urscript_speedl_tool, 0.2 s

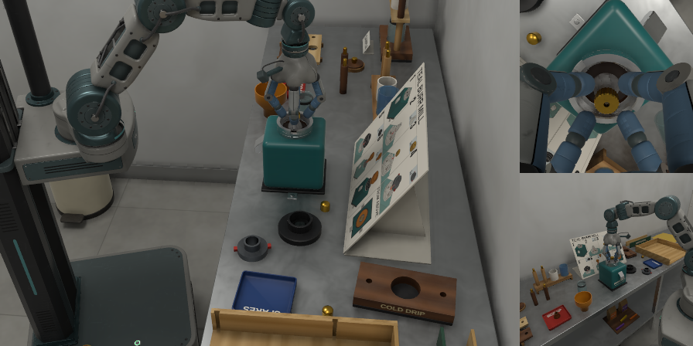R 56 854 1264, 0 100 0, 9 0 100, 39, tips 0 -29 157, 29 0 158, 0 29 158, -29 0 157. Base. Camera 1057, -2 64 77, 100 3 0

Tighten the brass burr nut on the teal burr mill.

speedl(in_tool([0.001, 0.001, 0.000, 0.00, 0.00, 0.00]), a=5)
rq_move(219)
set_thumb([0.000, 0.060, 0.000])
set_index([-0.063, 0.000, 0.003])
set_middle([0.000, -0.064, 0.000])
set_ring([0.057, 0.000, 0.001])
set_base([0.000, 0.000, 0.00])
